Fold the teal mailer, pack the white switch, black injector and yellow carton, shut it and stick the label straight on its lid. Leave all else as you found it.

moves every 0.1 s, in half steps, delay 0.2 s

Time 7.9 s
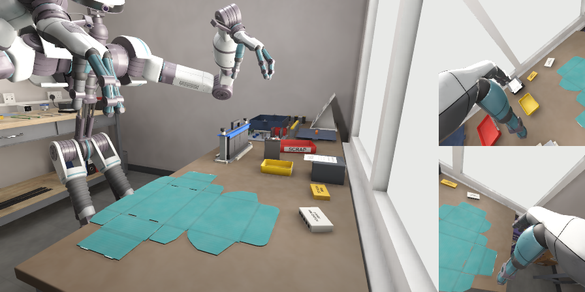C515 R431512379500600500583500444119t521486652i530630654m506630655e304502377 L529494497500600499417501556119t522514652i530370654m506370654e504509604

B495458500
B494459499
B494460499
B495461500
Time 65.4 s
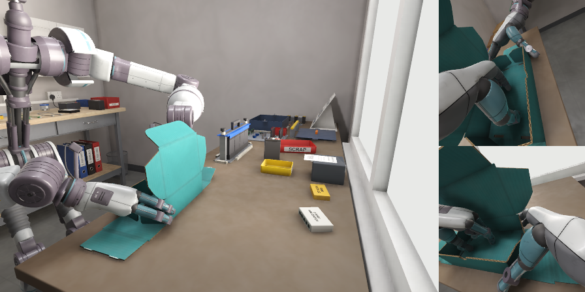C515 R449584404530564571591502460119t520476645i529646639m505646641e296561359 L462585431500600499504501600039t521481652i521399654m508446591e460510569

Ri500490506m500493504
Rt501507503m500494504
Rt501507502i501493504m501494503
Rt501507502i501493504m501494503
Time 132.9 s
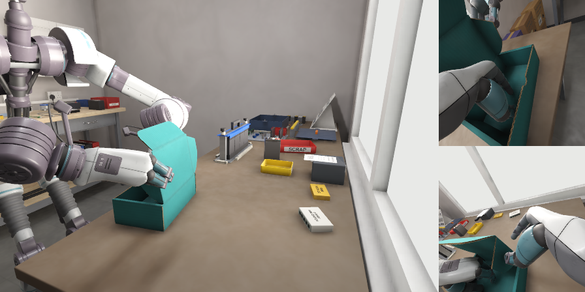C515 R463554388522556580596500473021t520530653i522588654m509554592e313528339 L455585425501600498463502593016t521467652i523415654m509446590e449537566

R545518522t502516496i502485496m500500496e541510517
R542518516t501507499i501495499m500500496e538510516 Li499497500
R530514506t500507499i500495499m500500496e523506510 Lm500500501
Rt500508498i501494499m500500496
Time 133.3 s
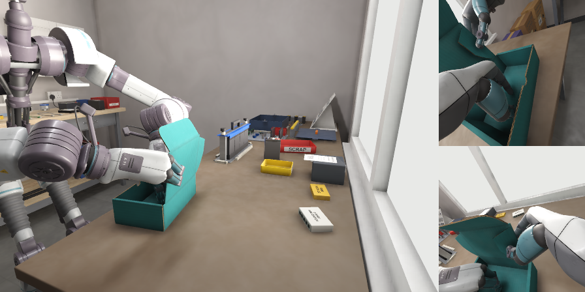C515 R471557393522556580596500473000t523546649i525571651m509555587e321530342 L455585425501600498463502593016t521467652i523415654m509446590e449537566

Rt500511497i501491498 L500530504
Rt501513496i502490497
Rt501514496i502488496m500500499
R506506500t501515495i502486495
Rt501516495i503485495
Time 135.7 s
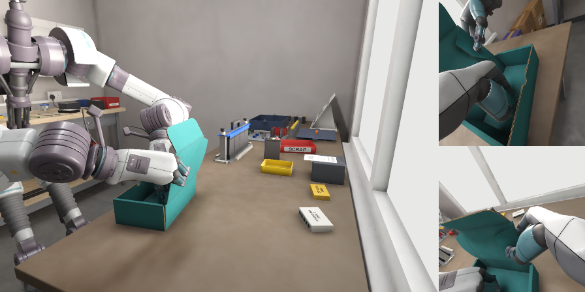C515 R472557393522556580596500473003t523542651i524574653m509555582e321530342 L455585426501600499463501593016t522466652i523414654m509446591e449537566

R475498452 L499504503t500506501
R470502437498498501500t500503499i500499499 L499464503t500507501i500497501m500500501
R452502447492498501500t500495500i499505500m500500503e452480480 L501422502t500506501i500496501
R428500480484500504500t499489501i498511501m500501504 L501394502t500504500m500500502
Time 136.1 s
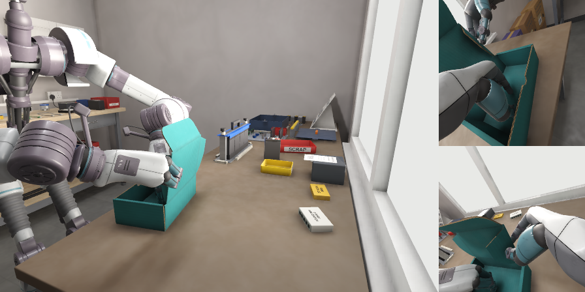C515 R467556385522556579596500473003t522541651i524574653m509555582e315530340 L455584426500600500463500593020t521470653i522412654m509446591e450537566

R409502509481500505500t499488502i498512502m500499508 L503404525498496505500i499498500
R405502519479500506500t500491502i499508501 L509428557494490513500t500499500i500501500
R405504521479498506500i499504500m500500503 L519454585491486521500e486452597
R407502520479498506500m500500503 L521476601490484525500e471448616
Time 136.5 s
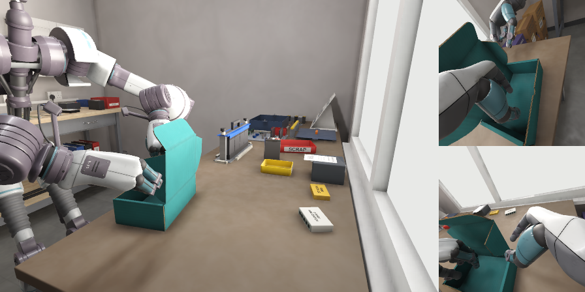C515 R455557380521564574596500473017t521532652i523584654m509556586e305524335 L455567427499600499462501593027t521475653i522409655m509446593e453530566

R429506527477488507500i500501500 L528488609486484531500e457442630
R462508536472472504500 L536492612479484540500e444432635
R490514547468458506500m499500501 L549494601473480542500e443430622
R503512548465454505500 L561492582472470538500
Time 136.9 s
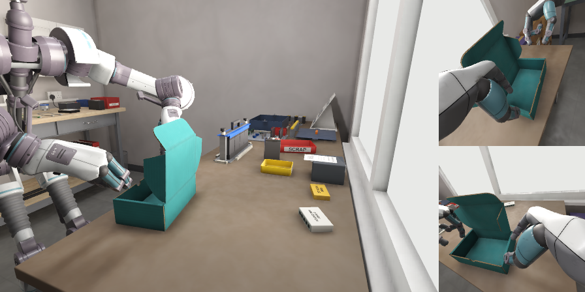C515 R436557385516577562597499477023t522528653i522588654m509554592e291516332 L460559449481597489452501588024t522473653i522410655m509446593e445516596

R506512551465454503500m500500501 L568492555471458530500
R510510556463454499500 L568492532472450523500
R516508565464456494500e580490508 L565494518475444518500
R524510570465456492500e584490513 L565494514477442517500
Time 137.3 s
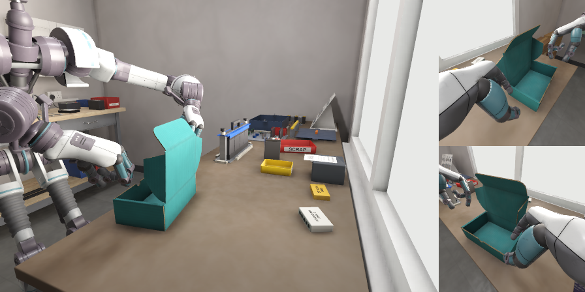C515 R435561395497590543600499508023t522528653i523588654m508554593e304515332 L472557463463586463433503574024t521473653i522410655m509446593e436506612

R534508566466456489500 L566496511477442517500
R542508559466456489500 L567498507474444516500
R546518542470460488500 L575510495475456514500
R550528526474462487500 L591520481476476511500
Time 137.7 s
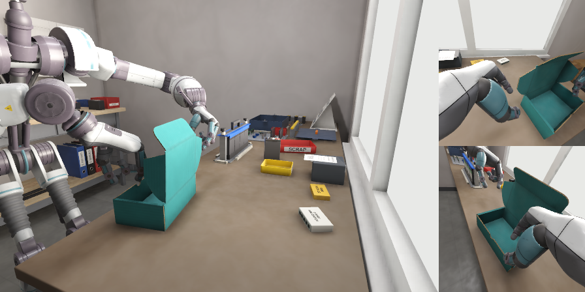C515 R440563407494598517592499539023t522528653i523588654m509554593e322514335 L485554464472573437409502542024t521473653i522410655m509446593e433505616

R541556512483474489500 L589530458479490508500
R527582503491488493500e520530518 L575530439482496505500
R508594499e501536513 L540524425488498502500
R499582498 L504506421
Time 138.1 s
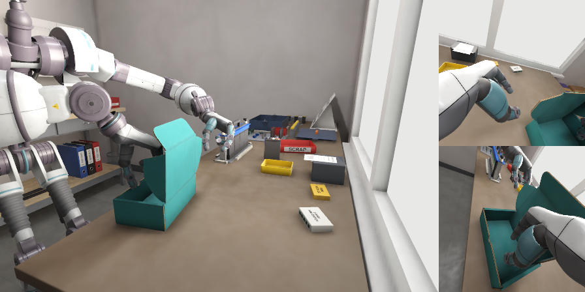C515 R450571411499600500581501559023t522528653i523588654m509554593e332517340 L502557458477559423404499527024t521473653i522410655m509446593e436517607

R496564500 L484498440
R496554501 L489498470
R498538501500500500500 L498502494499500498500
R498536501i499501501
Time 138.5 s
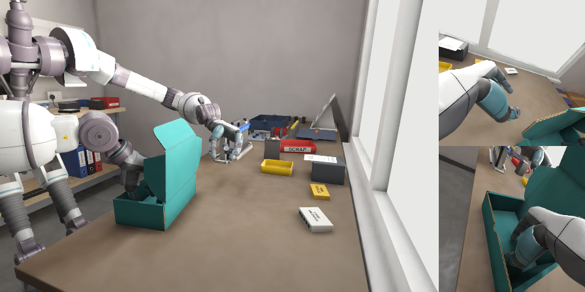C515 R450585410500600500581500559023t522528653i523588654m509554593e331522341 L504559446477556420404499527024t521473653i522410655m509446593e438526599

Rt500503500i500499500
Rt500508499i500496500m500500497 L505504496
Rt501512498i501493499m500499496
Rt501511498
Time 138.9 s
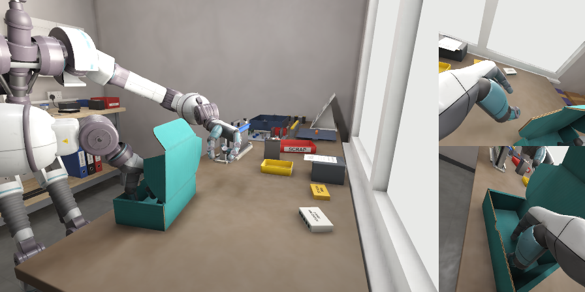C515 R451586411500600499581500559024t522526653i522586654m509554593e332523342 L503559445478556420404500527024t521473653i522410655m509446593e438527598

Ri501494499m500500496
Rt500508499m500500496 L507502495
Rt500505500i500497500m500500496 L507502495
Rt500503500m500500496
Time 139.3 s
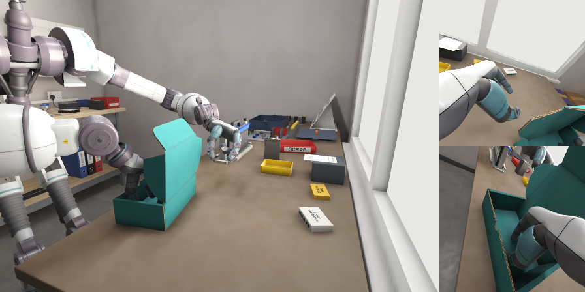C515 R451586411501600500581500559019t522530652i523585654m509554588e331523342 L503559445478556420404500527024t521473653i522410655m509446593e438527598

Rt500502500i500498500m500500496
Rt500500501i500499500m500501497
Rt500499501i500500501m500501500 L500502500
Rt500498501m500500503 L482496505500498500500e493492515
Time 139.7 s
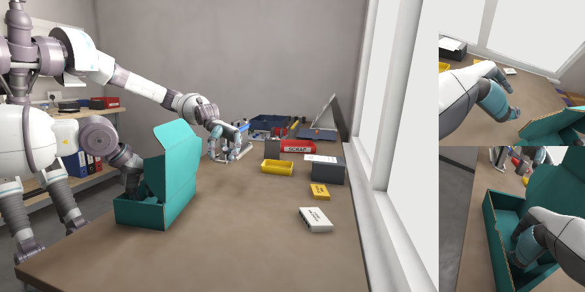C515 R451586411501600500581499559017t522532652i523585654m509554582e331523342 L504559445478556420404500527024t521473653i522410655m509446593e438527598

Ri500501501m500500504 L464492512
Rt500497500m500500504 L452488514
Rm500500504 L447490514
Rt500497501 L442494511501498502500
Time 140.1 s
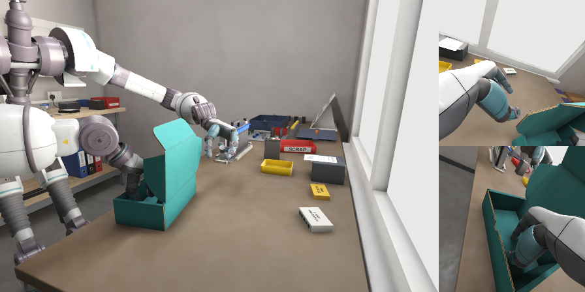C515 R451586411501600500581499559017t522532652i523585654m509554585e331523342 L498557447479556420403500526024t521473653i522410655m509446593e436526602

Rm500500503 L434496508t500501500
Ri500503500 L430498501
Rm500500502 L434498489
L448500470t501504501
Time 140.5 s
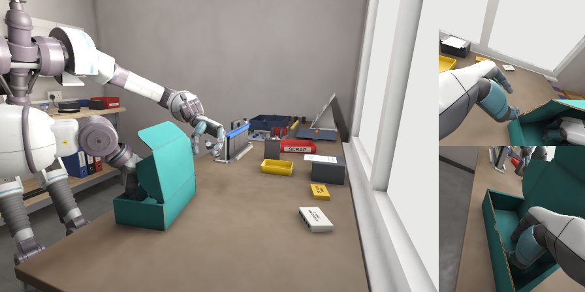C515 R451586411501600500581499559017t522532652i523585654m509554589e331523342 L486555450479556420403500525022t521471653i522410655m509446593e430526608

L467502453t501501501i500503500
Ri500501501 L488504440t501499500m500500499
Rt500498501i500500501m500500499 L502504437500502500500t502491498i501510498m500500497e518542446
L516506440t503480495i503521495m500501496
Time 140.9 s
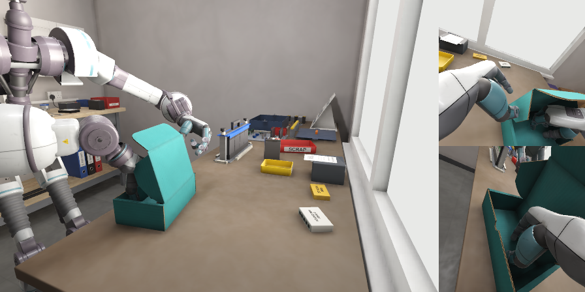C515 R451586411500600499581500559017t522532652i523586654m509554590e332523342 L476555444479556420403500525021t521470653i522412655m509446593e429534603

Rm500500498 L523506448t502479495i503521495m500501496
Rt500497501i500501501 L527508458t502482495i503517495m500500496
L528506468t501485495i502513495m500500496
Ri500502501m500500501 L520506480t501496499i500502499m500500496
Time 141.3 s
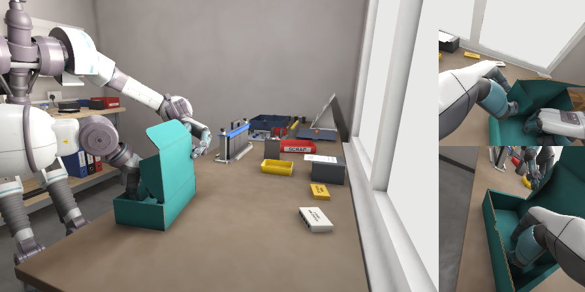C515 R451586411501600500581500559017t522532653i523585654m509554589e331523342 L478555434479556420403500526000t522455650i525429651m509447589e433540593

Lt502493499i501507499m500500496
L503504490t502490498i502511497m500500496
Rm500500501 Lt502486496i502514495m500500496
Lt503483494i503517493m500499497
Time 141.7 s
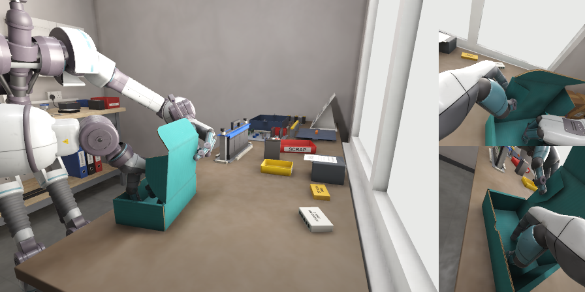C515 R451586411501600500581500559017t522532653i523585654m509554589e331523342 L481556431479556420403500526000t522452650i525430652m509447583e434541591

Rm500500501 Lt504480491i504520491
Lm500498498
Lt503477491i504524490
L503504497t503477491
hold
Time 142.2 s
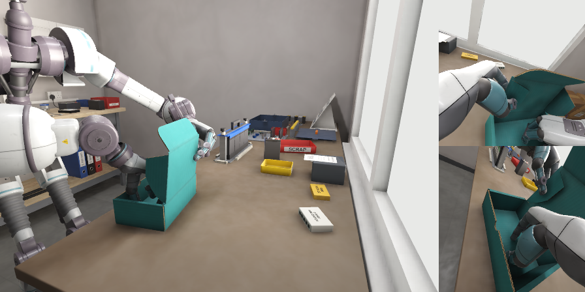C515 R451586411501600500581500559017t522532653i523585654m509554590e331523342 L482556431479556420403500525000t523451650i526430652m509445579e434541591

hold
hold
L503504497
hold
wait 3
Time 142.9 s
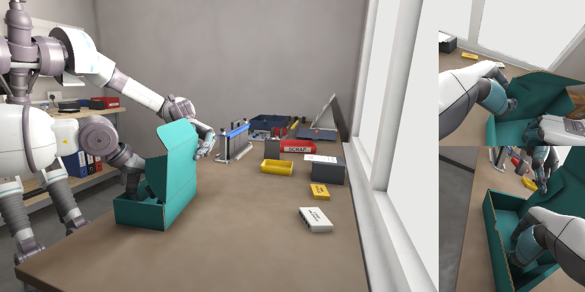C515 R451586411501600500581499559017t522532653i523585654m508554591e331523342 L482556432479556420403500526000t523453651i526430653m509444579e434541591

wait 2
Lt504476490
hold
Rm499500501 Lt502488496i501512495
Lt499500500i500501500
Li500499500
Lt500501500
Li500499500
L504504499t500501500
L505504502t500503500i500497500
L506502511500502500500t501504500i500496500
L504500522t501503499
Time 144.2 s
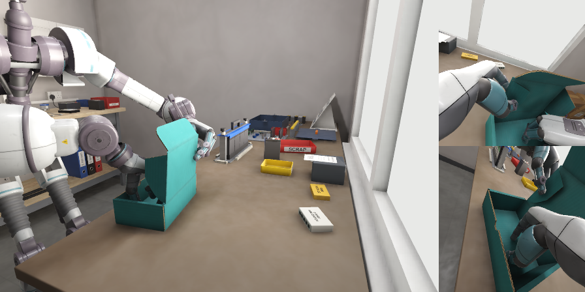C515 R451586411501600500581499559017t522532653i523585654m508554591e331523342 L481556432479556420403500526000t523456651i526428653m509444579e434540592

L502500533t500501499i500499500
L503502548t500499499i500501500
L508504566503500501500
L493502567506500500500t499507501i498493501m500501506
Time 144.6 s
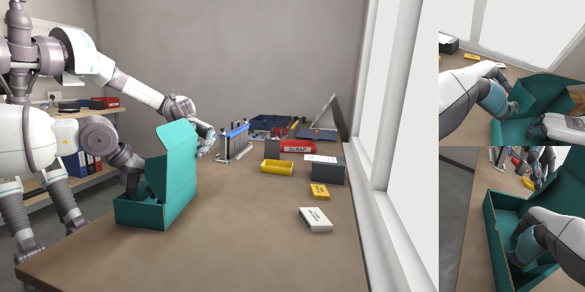C515 R451586411501600500581499559017t522532653i523585654m508554591e331523342 L481555437478556420404501527005t523460651i526424653m509444579e433537596

L462502551514500497500t499511502i497488501m500500507
L432504534520502497500t499511502i497489501m500500507e488462537
L421502528522502496500t499507502m499500507e491464531
L420502526522500496500i499497500m499501506e493468526
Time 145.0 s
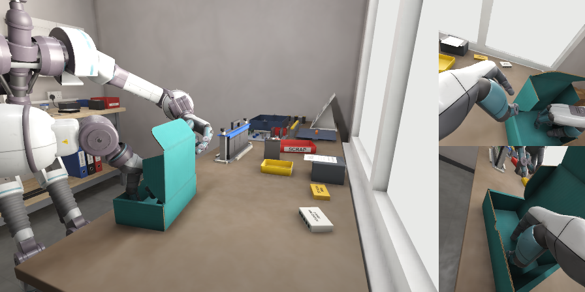C515 R451586411501600500581499559017t522532653i523585654m508554591e331523342 L475555450480563425404500526018t522468652i524415654m509445585e429526609

L420502526522500496500m500501505
L439502519518502495500t500501500i499499500m500500503
L469502509510502498500
hold
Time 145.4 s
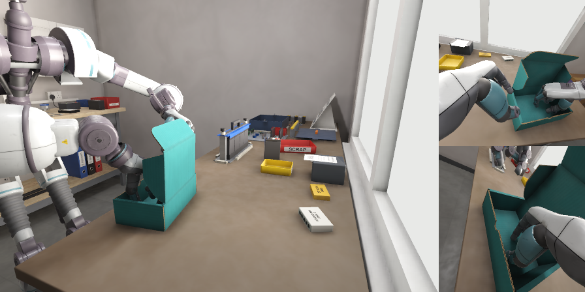C515 R451586411501600500581499559017t522532653i523585654m508554591e331523342 L459556457482573434404501526022t521472653i523412654m509446592e428520614

hold
hold
hold
hold
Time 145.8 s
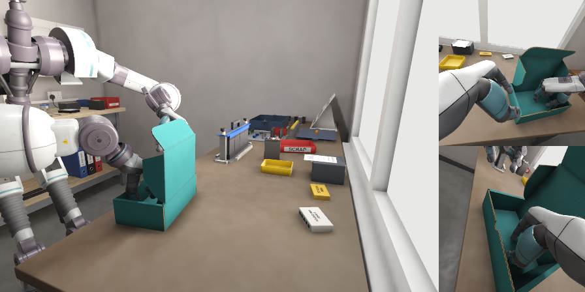C515 R451586411501600500581499559017t522532653i523585654m508554591e331523342 L458556457482574435404500527023t521472653i522411654m508446592e428520614

L503506497
hold
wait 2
R492500501t500496500 L545498511507520491500t500502500i499498500
R490466502t499495500i499503500 L587490521514538482500t500506500i499494500
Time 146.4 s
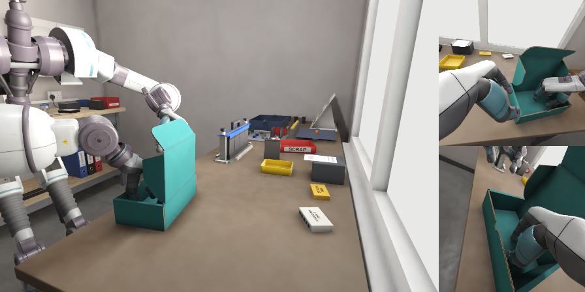C515 R451586411501600500581499559017t522532653i523585654m508554591e331523342 L458556457482574435404500527023t521472653i522411654m508446592e428520614

R494436502t499495500i499503500m500500501 L608482530516544479500t500509500i499491500
R496420501t500499500i500501500m500500502 L597482530514542480500t500509500i499491500
R485422501t500497500i500503500e496460484 L590484530514540480500
R474422499t500494500i499506500e486458480 L589484526514540480500
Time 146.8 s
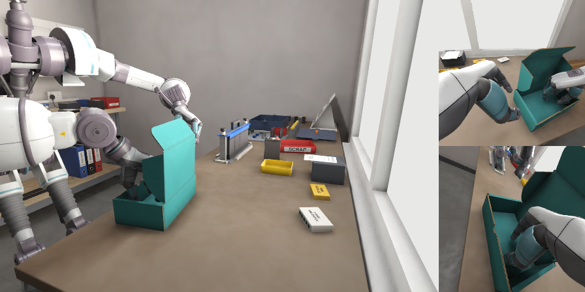C515 R450577411500600500581500559024t521527653i522589655m508554592e331519340 L473554461477582447413507549034t521479653i521404654m508445593e433508615

R463428486501504502500t500491501i499509500e469460475 L591486525516542479500
R447448462501510502500t500489501i499510500e442470471 L596488528516544479500
R437466436501516502500t500489500i500511500e417474467 L601486528517546478500
R437484417502518499500t500490500i500510500e405480470 L601484530517548477500
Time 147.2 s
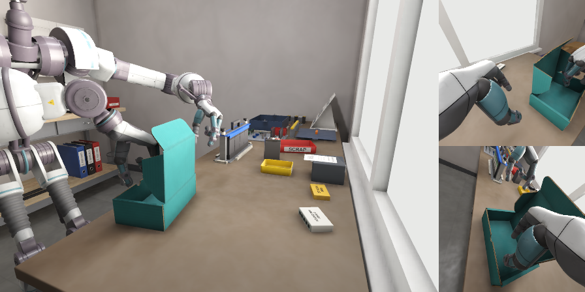C515 R444562409500600499582500558034t521520653i522596655m508554593e324511335 L492551467477590463433513573040t521483653i521400654m508445593e438507609

R450490408502518499500e412480476 L601482528519550476500
R466498399501518502500t500496500e425484482 L601486530519550476500
R487498398501518502500e444484489 L601486530519548476500
R513498399501520502500e472488494 L599490529519546476500
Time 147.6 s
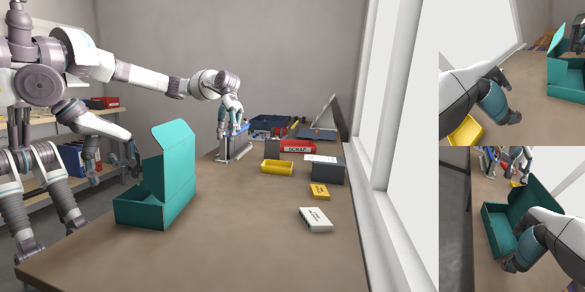C515 R432558393501600500588500547051t521509654i521607655m508554593e306507330 L513548474482596481463512592040t521483653i521400654m508445593e447512595

R537492407500522500500e501490497 L592488527517544477500
R563486425498522501500e536494504 L582492525516538481500
R584480445498520501500e561496509 L565492520513530484500
R597476463498518501500e580494513 L538494511509516490500
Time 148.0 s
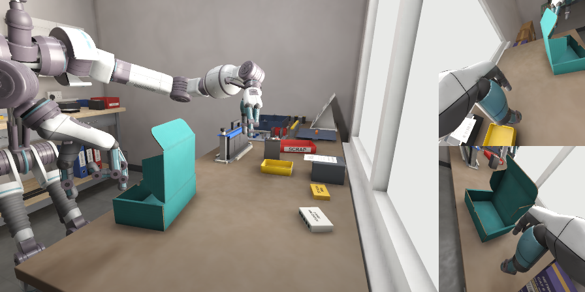C515 R435557373500600500594500534052t521508653i521607655m508554593e305505329 L532545480494600494495505600040t521483653i521400654m508445593e456511579

R601478473500518500500e585494517
R603476478497518499500
R601472479497518497500 L499498503501500497500
R595478481497516499500
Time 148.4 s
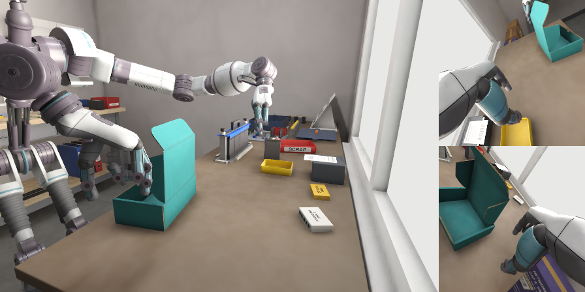C515 R454552364499600501598501521052t521508653i521608655m508554593e322503332 L539544482499600499506501600040t521483653i521400654m508445593e458510575

R593478480499516498500
R585480483499514498500e572484526 L502502499
R566486488497512499500
R538490494
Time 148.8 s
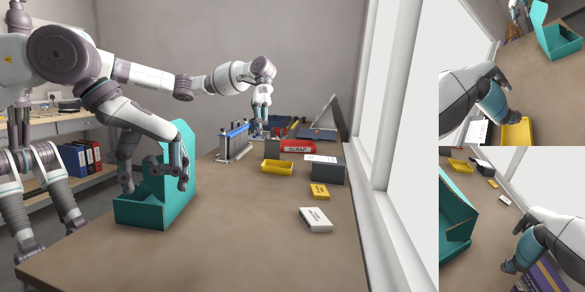C515 R474547359499600501600501510052t521508653i521608655m508554593e339502338 L539544482500600500506500600040t521483653i521400654m508445593e458510575

R513496499
hold
hold
hold
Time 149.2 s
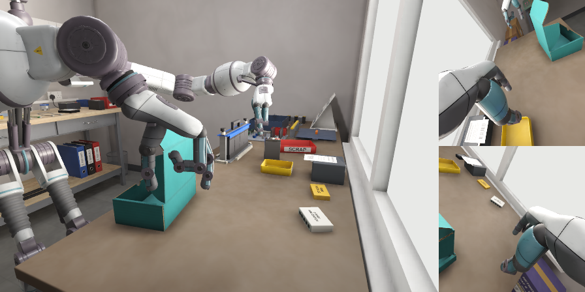C515 R480545358499600500600501506052t521508653i521608655m508554593e343500339 L540544482500600500506500600040t521483653i521400654m508445593e458510575

hold
R499500503 L499502503
L499500503
hold
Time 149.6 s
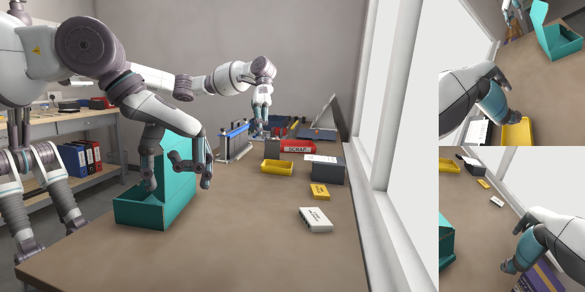C515 R480546358500600500600500506052t521508653i521608655m508554593e343500339 L539544482500600500506500600040t521483653i521400654m508445593e458510575

hold
hold
hold
R500500500 B501501500
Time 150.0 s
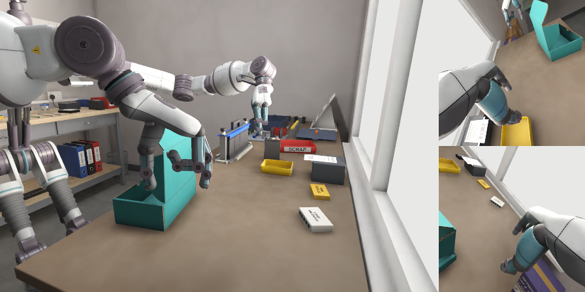C515 R480545358500600500600500506052t521508653i521608655m508554593e343500339 L539544482500600500506500600040t521483653i521400654m508445593e458510575

B502504500
B504509499
B506513499
B508517498
B510521498
